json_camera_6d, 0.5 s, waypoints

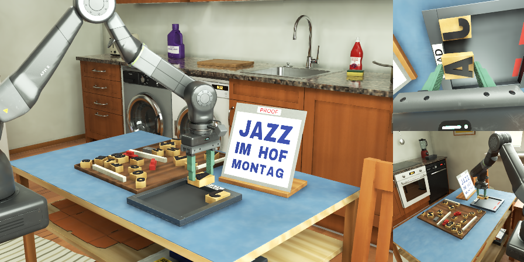R 13 121 1379, 1 97 25, -73 18 -66, 59. Base. Camera 530, -1 -97 -25
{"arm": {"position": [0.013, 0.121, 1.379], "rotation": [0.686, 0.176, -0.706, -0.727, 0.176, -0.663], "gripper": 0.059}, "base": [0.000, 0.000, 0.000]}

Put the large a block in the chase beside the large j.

{"arm": {"position": [0.025, 0.128, 1.363], "rotation": [0.705, 0.168, -0.689, -0.709, 0.187, -0.680], "gripper": 0.054}, "base": [0.000, 0.000, 0.000]}
